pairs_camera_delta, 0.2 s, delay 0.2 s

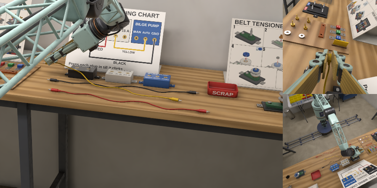R -372 -147 1662, -81 43 40, 16 -49 86, 11. Camera 586, 7 -93 -37

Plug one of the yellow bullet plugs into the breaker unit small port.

position x=+45 y=-34 z=-20 rotation rx=+8.1 ry=-5.5 rz=-15.3 grip=-10
